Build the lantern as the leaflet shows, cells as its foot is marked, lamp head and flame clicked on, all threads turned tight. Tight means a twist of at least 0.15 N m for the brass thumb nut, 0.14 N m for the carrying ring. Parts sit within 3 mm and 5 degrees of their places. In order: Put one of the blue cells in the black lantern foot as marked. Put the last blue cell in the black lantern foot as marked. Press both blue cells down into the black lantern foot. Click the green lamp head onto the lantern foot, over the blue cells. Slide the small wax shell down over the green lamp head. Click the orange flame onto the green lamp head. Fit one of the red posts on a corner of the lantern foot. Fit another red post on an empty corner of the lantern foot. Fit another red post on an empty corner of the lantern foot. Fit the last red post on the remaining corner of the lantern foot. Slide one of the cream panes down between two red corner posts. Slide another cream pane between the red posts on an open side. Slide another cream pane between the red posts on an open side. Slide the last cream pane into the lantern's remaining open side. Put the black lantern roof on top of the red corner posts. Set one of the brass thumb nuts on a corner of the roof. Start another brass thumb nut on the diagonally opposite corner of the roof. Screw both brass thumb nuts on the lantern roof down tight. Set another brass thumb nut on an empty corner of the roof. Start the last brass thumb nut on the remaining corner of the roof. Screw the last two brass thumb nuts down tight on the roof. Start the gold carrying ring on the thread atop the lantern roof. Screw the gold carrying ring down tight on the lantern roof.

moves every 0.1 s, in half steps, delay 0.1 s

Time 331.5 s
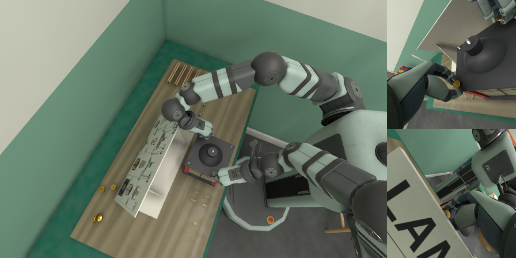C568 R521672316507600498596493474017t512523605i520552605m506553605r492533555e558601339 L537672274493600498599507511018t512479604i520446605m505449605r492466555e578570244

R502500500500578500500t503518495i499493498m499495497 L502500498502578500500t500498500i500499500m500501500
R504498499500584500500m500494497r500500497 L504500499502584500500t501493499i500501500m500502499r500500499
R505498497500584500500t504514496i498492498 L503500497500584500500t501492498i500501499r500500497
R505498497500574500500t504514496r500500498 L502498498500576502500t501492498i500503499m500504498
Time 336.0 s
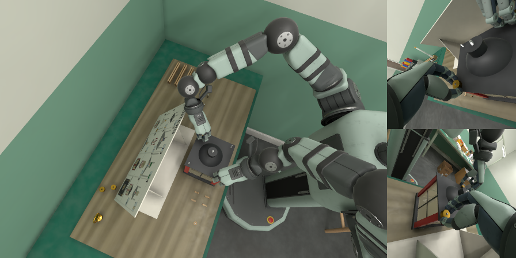C568 R521672316504600493547492412016t513524605i520553605m505553605r492534555e566593358 L538672275493600497594508532015t513475604i520447605m505448605r492466555e581571251

R503500497500506500500m500495499r500500498 L503500497500506500500m500512495r500500498
R505500497500516500500t501513497i499493498m500495499r500500498 L503502497500516500500t502477491i498513496m500513495r500500498
R503502497500528500500t502514496i499492498m500495498r500500498 L503502497500528500500r500500498e484498470
R503502497500538500500t503515496m500494498r500500498e517494533 L502502498500538500500r500500498
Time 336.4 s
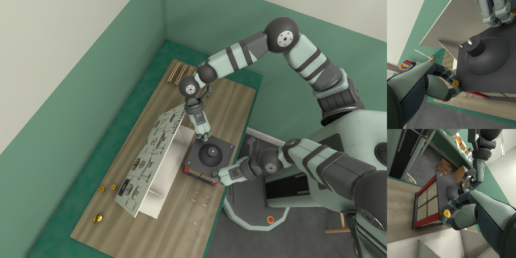C568 R521672316503600493540492408015t511524604i520552605m505552605r492534552e568592360 L538672275492600497597508525013t514474604i520447605m505449605r492466552e580571248

R503504497500542500500t504517495i498493498r500501498 L502504498500542500500r500500498
R502504498500534500500t505518494i498492497 L502504498500536500500
R502502498500522500500t506519493m499494497 L502504500502524498500i497513495m499511495r500500498
R503502497500512500500t508520493i498491497m499493497r500501499 L502504500502512498500
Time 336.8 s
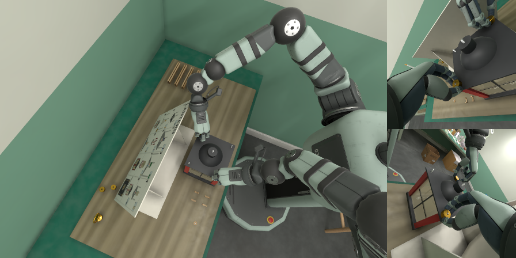C568 R521672316501600492516492402014t509525604i520551605m505551605r492535550e571591365 L538672274492600499600508499013t516474604i521447605m505450605r492466550e577570240

hold
Rt509522493i498490497m500492497r500500498 Lt498477490r500499499
R503502497t509523491i497489496
hold
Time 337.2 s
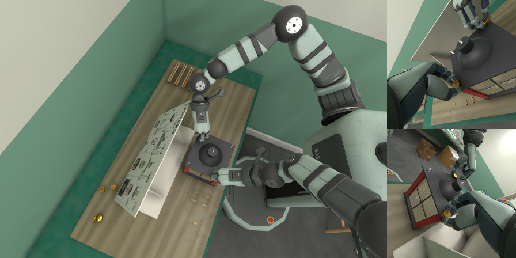C568 R521672316501600492512492401013t509525604i521551605m505551604r492535549e572590366 L538672275492600500600508496013t516474604i519447605m504450605r492466548e577570239

Rt510525490i497488495m500491495r500501499 Lt497477491r500499499
hold
R503502497500506500500t511526489i498487495m500490495 L502504498500508500500
R503502497500514500500 L502504498500520500500
